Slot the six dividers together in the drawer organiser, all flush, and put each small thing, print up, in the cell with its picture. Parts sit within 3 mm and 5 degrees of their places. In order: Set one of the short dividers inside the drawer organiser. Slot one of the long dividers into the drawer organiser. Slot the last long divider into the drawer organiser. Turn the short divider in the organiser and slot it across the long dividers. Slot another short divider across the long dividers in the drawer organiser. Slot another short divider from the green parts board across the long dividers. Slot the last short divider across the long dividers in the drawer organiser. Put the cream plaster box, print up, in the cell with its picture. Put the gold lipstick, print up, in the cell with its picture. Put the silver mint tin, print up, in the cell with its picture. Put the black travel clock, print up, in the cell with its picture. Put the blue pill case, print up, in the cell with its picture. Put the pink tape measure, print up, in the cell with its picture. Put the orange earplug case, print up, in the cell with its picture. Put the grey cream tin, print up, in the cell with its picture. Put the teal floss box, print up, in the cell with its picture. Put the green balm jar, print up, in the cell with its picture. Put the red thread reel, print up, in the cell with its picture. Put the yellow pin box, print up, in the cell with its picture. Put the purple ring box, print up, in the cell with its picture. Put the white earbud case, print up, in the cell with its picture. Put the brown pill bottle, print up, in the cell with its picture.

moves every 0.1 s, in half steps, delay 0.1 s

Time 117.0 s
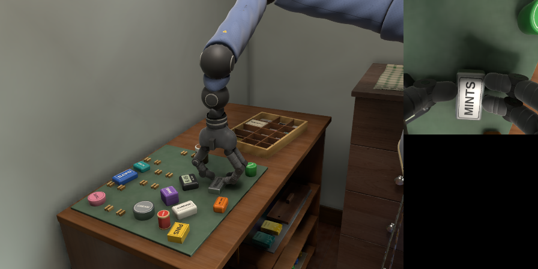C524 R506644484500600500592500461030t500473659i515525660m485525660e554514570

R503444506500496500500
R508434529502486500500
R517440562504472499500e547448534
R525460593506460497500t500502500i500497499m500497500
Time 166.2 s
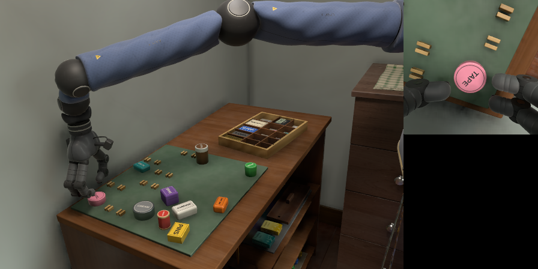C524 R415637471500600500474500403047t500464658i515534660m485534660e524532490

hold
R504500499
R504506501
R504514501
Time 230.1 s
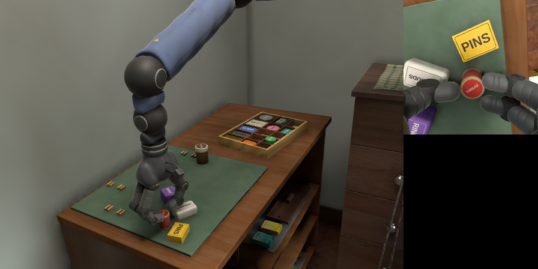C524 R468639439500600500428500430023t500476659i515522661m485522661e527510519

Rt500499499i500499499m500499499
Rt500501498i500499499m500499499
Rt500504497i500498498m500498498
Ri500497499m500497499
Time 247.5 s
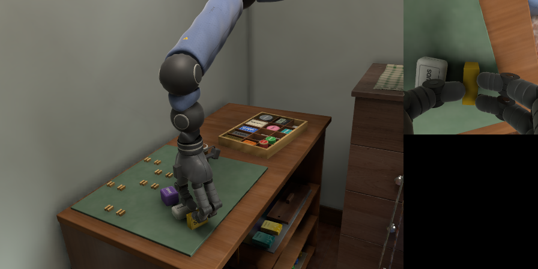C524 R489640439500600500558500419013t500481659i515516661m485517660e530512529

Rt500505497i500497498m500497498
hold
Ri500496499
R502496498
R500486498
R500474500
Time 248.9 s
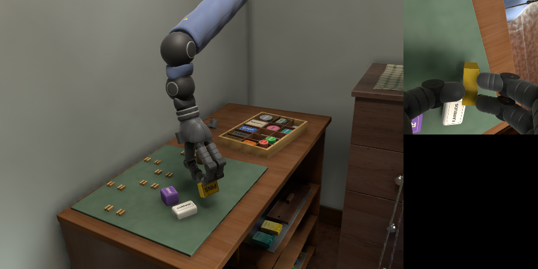C524 R497630463522592469554462425012t500481659i515516661m485517660e543505560

R531528589464500475500
R521536562475500481500
R510534527488500490500
R505524505
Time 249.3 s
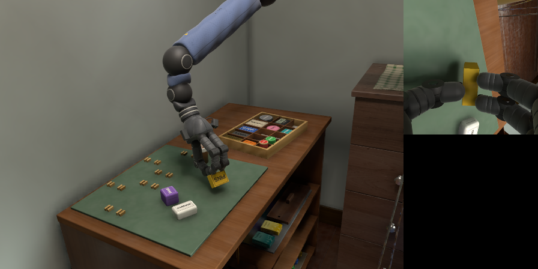C524 R503635479536578449546438437012t500481659i515516661m485517660e555515576

R502510498
hold
hold
R502498498
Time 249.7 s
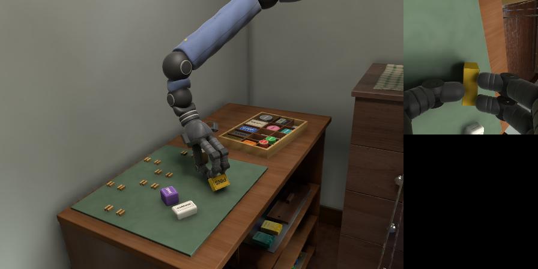C524 R503638479537578449545437437012t500481659i515516661m485517660e555517576

hold
hold
R501498496
R501498494
hold
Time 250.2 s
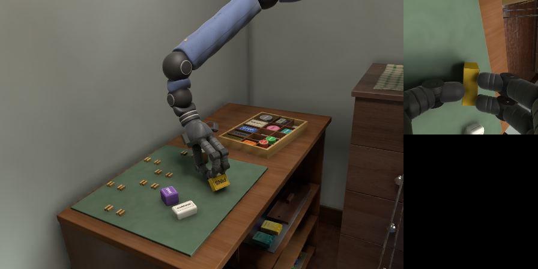C524 R503638479537578449545437437012t500481659i515516661m485517660e555517576

hold
Ri500495498
hold
R502500498
R501506496
R499508496
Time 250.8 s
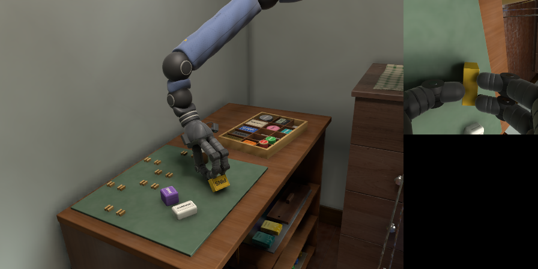C524 R503638479537578449545437437012t500481659i515516661m485517660e555518576

R499506496
R500502498
hold
R502498498
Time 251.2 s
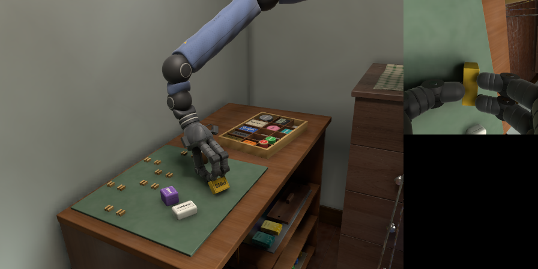C524 R503640479537578449545437437012t500481659i515516660m485517660e554519575

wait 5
Rt500504498i500496498m500497499
Rt500501500i500499500m500499500
Rt500499500i500501500m500501500
Rt500498500i500502500m500503500
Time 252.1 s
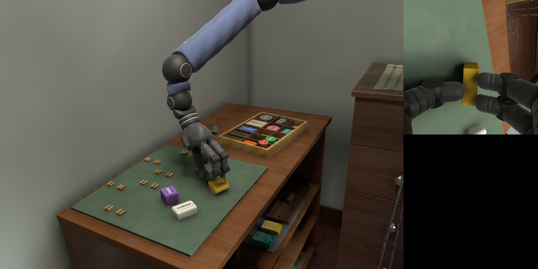C524 R503640478537578449545437437012t500481659i515516661m485516660e554519575

Rt500496500i500504500m500504500
Rt500493500i500508500m500507500
Rt500489500i500512500m500511500
hold
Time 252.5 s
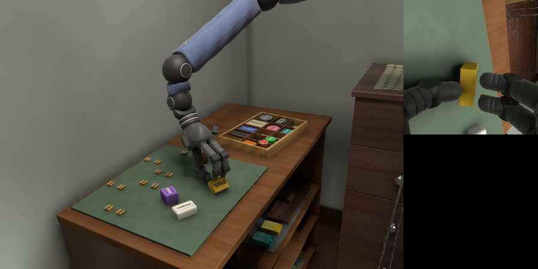C524 R503640478537578449545437437023t500476659i515521661m485521660e554519575

hold
hold
hold
hold
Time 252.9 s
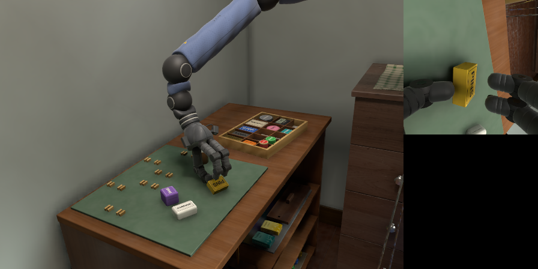C524 R503640478537578449545437437038t500469659i515530661m485529660e554519575

hold
R502496500
R500492500
R498486502
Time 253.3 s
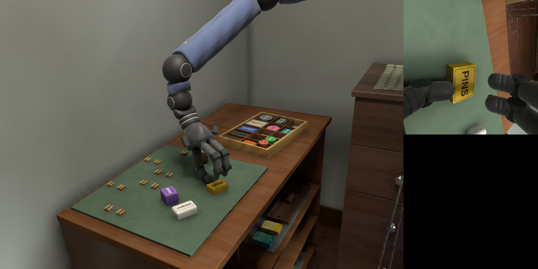C524 R503640479537578449545437437039t500468659i515530661m485529660e554519575

R497480505
R495476507
R495474507502500502500
R499480504513500508500
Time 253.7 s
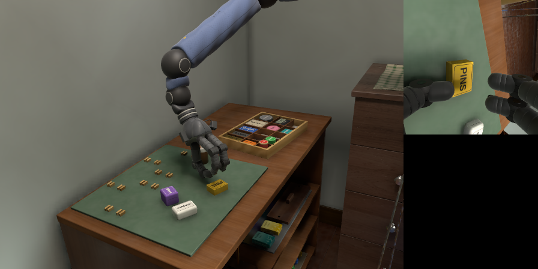C524 R502636480536578449546438437039t500468659i515530661m485529660e555517576

R502488498525500517500
R503494492534500525500
R505498491538498529500
R507502491540498529500
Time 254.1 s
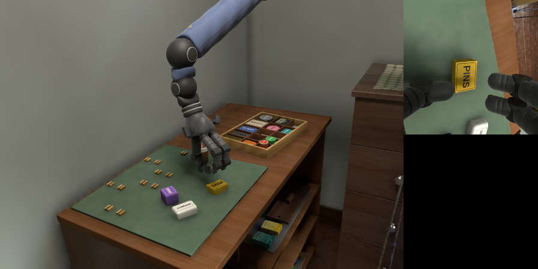C524 R502634480525590465553457427039t500468659i515530661m485529660e554510577

R507504489540500529500
R505506489536500527500e465466454
R505506491531500522500e465474450
R503504493522500515500
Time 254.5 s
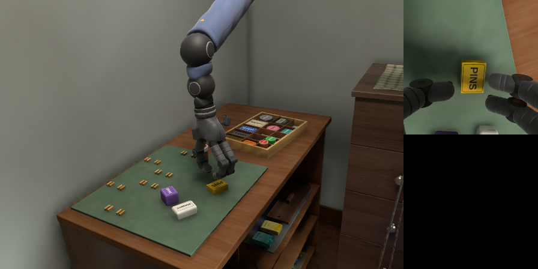C524 R502636480506599491558489419039t500468659i515530661m485529660e549503570

R503502495514500510500
R502498498507500505500
hold
hold
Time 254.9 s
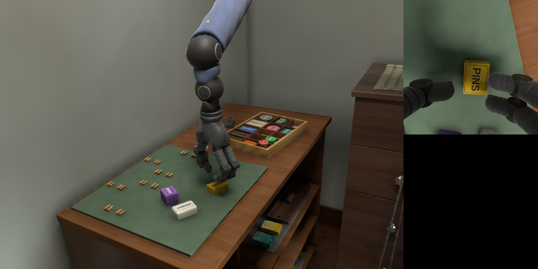C524 R502637479500600500558500419039t500468659i515530661m485529660e545500565

hold
R505508493
R509518491500500502500
R509526491
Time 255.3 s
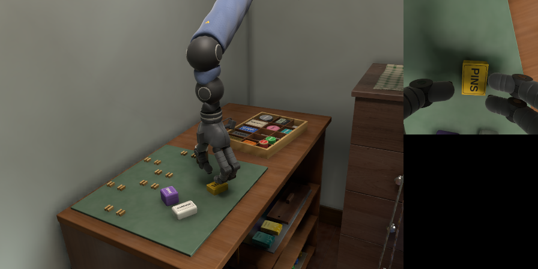C524 R503638479500600500558500419039t500468659i515530661m485529660e545501564

R505526493
R503520495
R502514498
hold
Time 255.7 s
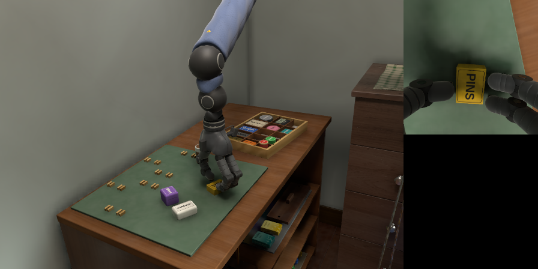C524 R504643478499600500558500419039t500468659i515530661m485529660e544505563

hold
R502498498
hold
Rt500506499i500495499m500496500
Rt500507499i500494499m500495500
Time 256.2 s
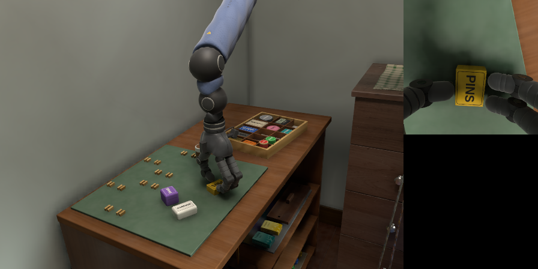C524 R504644478499600500558500419038t500469659i515530661m485529660e544506563

Rt500506500
Ri500495500m500495500
Rt500499500i500499500m500499500
Rt500501498i500498499m500498499
Rt500503497i500497498m500498498
hold
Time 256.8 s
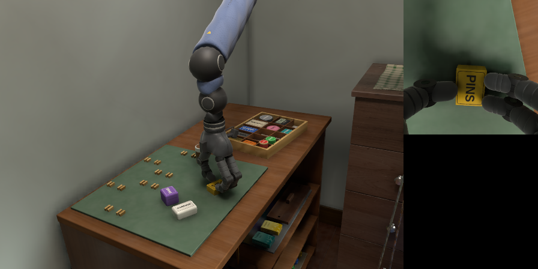C524 R504644478499600500558500419030t500472659i515525660m485525660e544506563

Rt500505498i500496499m500496499
hold
R502496498
R500488498
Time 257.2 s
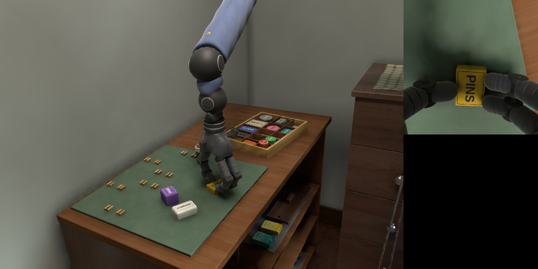C524 R504644478499600500558500419030t500473658i515525660m485525660e544506563

R500478498
R505458503500502500500
R510442513500508500500e511460521
R522444539500520500500
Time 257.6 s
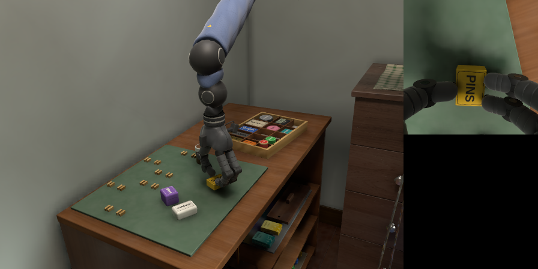C524 R504638479499600499557500418030t500473658i515525660m485525660e545503565

R538458567500536498500
R553478600498550498500
R561492619495560497500e595506614
R568500626495564497500e609510616
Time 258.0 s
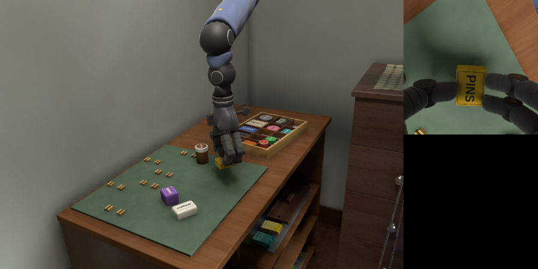C524 R513631495499600498531499405030t500473658i515525660m485525660e556498579

R568498626498564498500e619510612
R568500622498562498500e626510605
R566500622496564499500e633508596
R566498622496564501500e640506587
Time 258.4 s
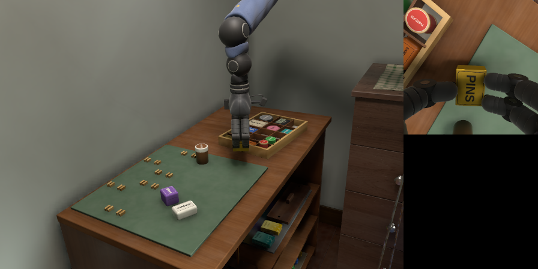C524 R527631522499600495485495401030t500473658i515525660m485525660e581500603

R568502624498562500500e645508580
R560506611498556500500e635510566
R552514594498548500500e616512550
R533512562500532500500e575506530
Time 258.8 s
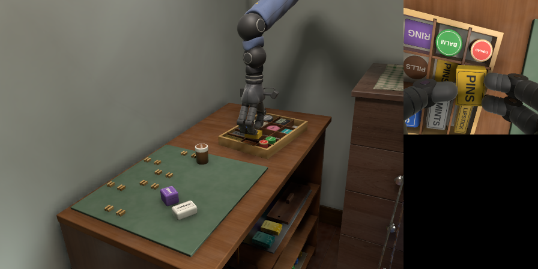C524 R540633547496600493444492418030t500473658i515525660m485525660e610501619

R518510530502516500500
R505504507502506500500
R502500500
hold
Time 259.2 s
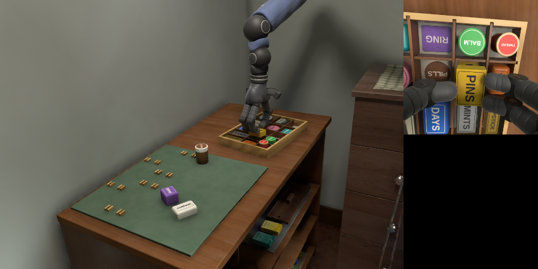C524 R544635553495600494435492425030t500473658i515525660m485525660e620502623

R502496498
R502498498
R502506498498500502500
R500514498496500503500
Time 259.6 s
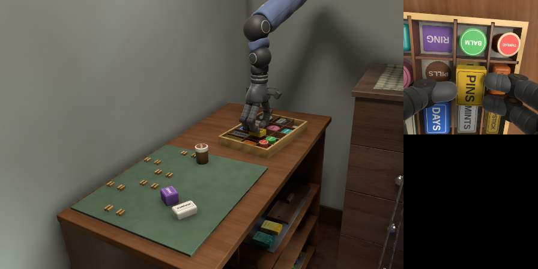C524 R544635554495600494435492425030t500473658i515525660m485525660e621502623

R500518498496500503500
R500518498
R502516498
R502510498
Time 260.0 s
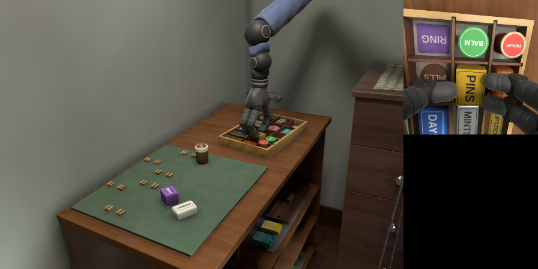C524 R544640554494599492435489425030t500473658i515525660m485525660e622505623

hold
hold
hold
R500498498
Rt500504499i500497499m500497499
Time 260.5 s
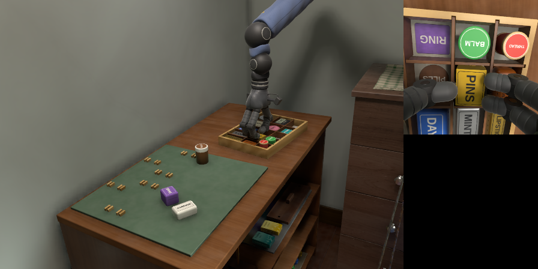C524 R544641554493599492435489425030t500473658i515525660m485525660e622506623

Rt500501500i500499500m500499500
Rt500499500i500501500m500501500
Rt500497500i500502500m500502500
Rt500496500i500504500m500504500
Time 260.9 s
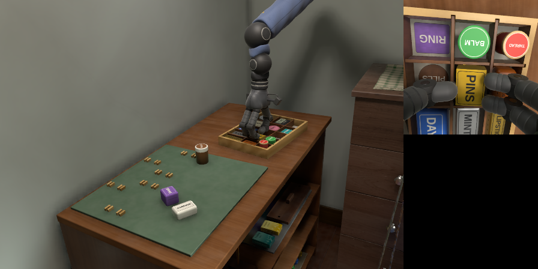C524 R543641554493599492435489425030t500472659i515525660m485525660e622506623

Rt500496500i500505500m500505500
hold
hold
hold
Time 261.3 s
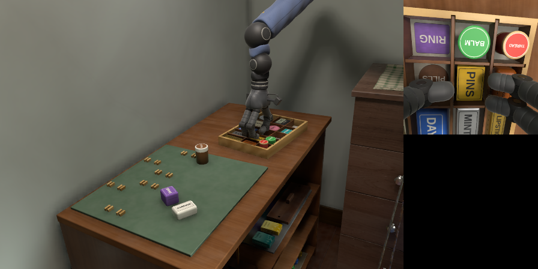C524 R543641554493599492435489425040t500468659i515530660m485530660e622506623

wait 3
R502496498
R499486494500498500500
R495474491500494500500
R480454477500480500500
R464440457500464500500e451466485
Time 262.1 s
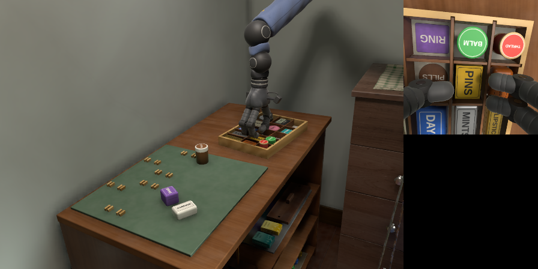C524 R543639553494599491437489424040t500468659i515530660m485530660e622505623

R444448433502442500500e408466465
R427468413504426497500e375476447
R417484403504416497500
R417494399504412499500
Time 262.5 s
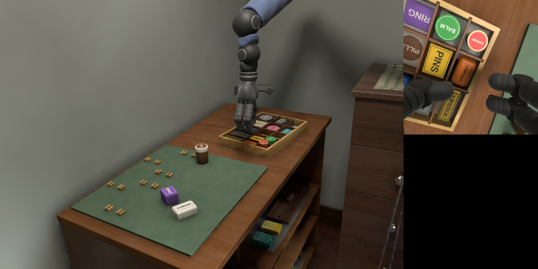C524 R532629540497600491471490405040t500468659i515530660m485530660e604498616

R417494399502410502500e380518422
R419498398502410502500e383516414
R417500397502408502500e379496400
R412498393503406504500
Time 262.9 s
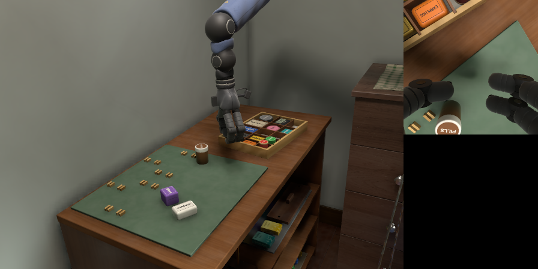C524 R514629520503600493535492407040t500468659i515530660m485530660e576499599

R414498391503406504500
R414494393503406506500
R414496391501404506500e410478377
R414496395501406506500e420472376
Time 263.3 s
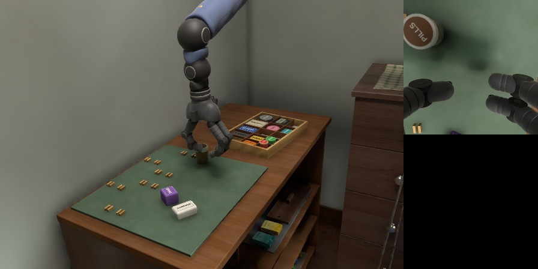C524 R495629497504600498587495451040t500468659i515530660m485530660e552495575

R417496399501410506500e430474377
R421498402499414506500
R434504419499428504500
R451516438499444504500
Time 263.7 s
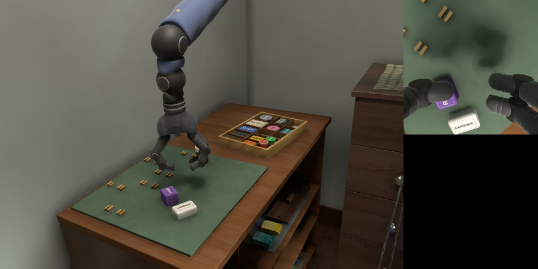C524 R477629476502600500599498516040t500468659i515530660m485530660e536489548

R470520460499464504500
R485518482498482502500
R495508493500494502500
R499502496500498502500
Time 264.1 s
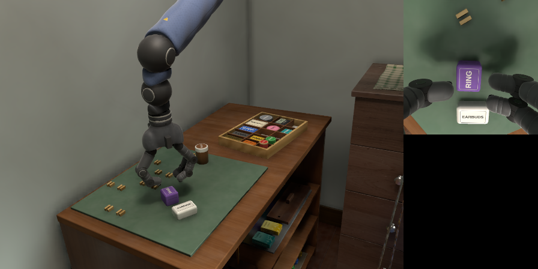C524 R469633467501600500590499544040t500468659i515530660m485530660e531491536

hold
hold
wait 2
R502498500
hold
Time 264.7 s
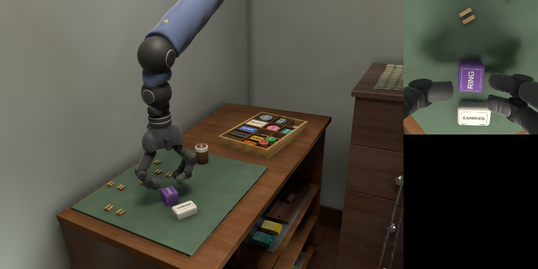C524 R469633467500600500589500545040t500468659i515530660m485530660e531491536

R502496500
hold
hold
hold
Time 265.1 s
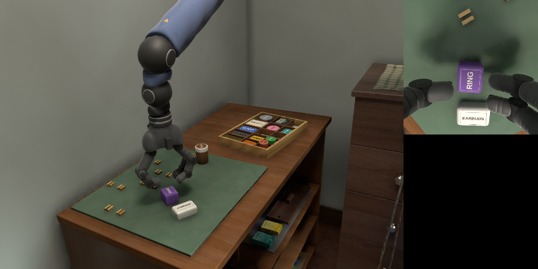C524 R469633467500600500589500545040t500468659i515530660m485530660e531491536

R500508498
R500518498
R502524498
R502526498
R502522498
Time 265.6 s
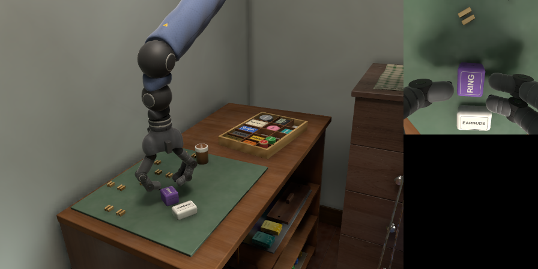C524 R469636467500600500589500545040t500468659i515530660m485530660e531493536

R502514498
hold
hold
hold
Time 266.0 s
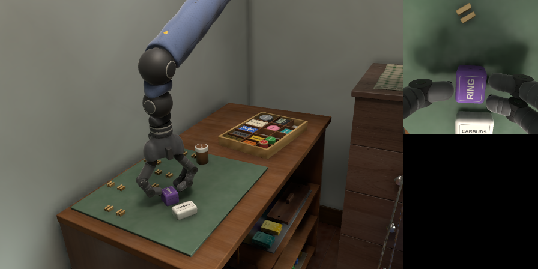C524 R469640467500600500589500545040t500468659i515530660m485530660e531496535

Rt500507500i500495500m500495500
hold
Ri500495500m500495500
Rt500498500i500499500m500499500
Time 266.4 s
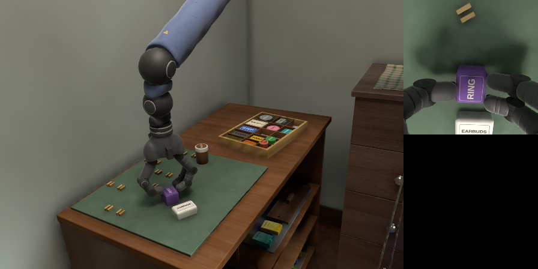C524 R469640467500600500589500545032t500472659i515527661m485527660e531496535

Rt500500498i500498499m500499499
Rt500502498m500498499
Ri500498499m500498499
Rt500503499i500497499m500497499
R502494498t500504499
R502484498i500496499m500496499
R504464501500502500500t500505498
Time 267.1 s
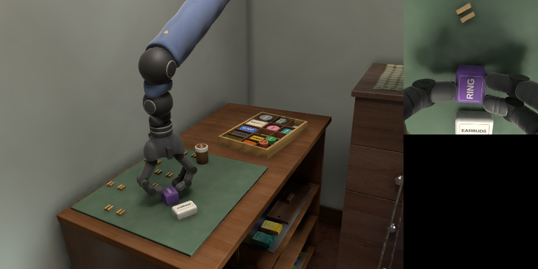C524 R469640467500600500589500545032t500472659i515526660m485526660e531496535

R509440509500504500500
R525434523500510500500i500495498e515458536
R546450538500516500500m500496498e524464555
R569470561500524500500
